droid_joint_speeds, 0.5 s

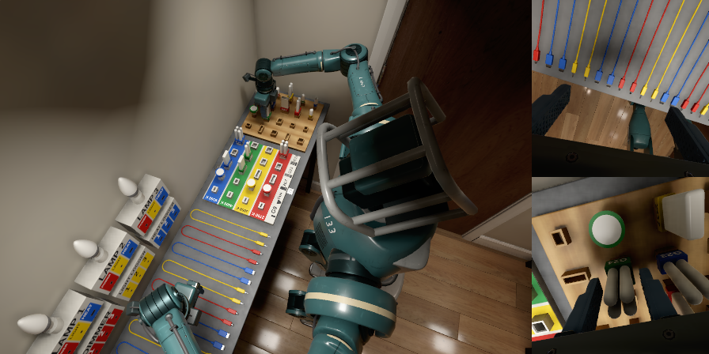R joints 90 77 -102 88 90 -78 18, 431 -487 73, -1 0 -100, -11 -99 0, 44. L joints -26 126 29 114 118 -76 37, 394 313 234, 0 0 -100, 0 -100 0, 110. Torso joints 422. Base. Camera 169 322 1045, 16 -46 -87, -96 -27 -4

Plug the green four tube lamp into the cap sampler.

[-0.06, -0.03, -0.03, -0.03, 0.00, 0.09, -0.01, 0.60, 0.00, 0.00, 0.00, 0.00, 0.00, 0.00, 0.00, 0.00, -0.002, 0.000, 0.000, 0.000]
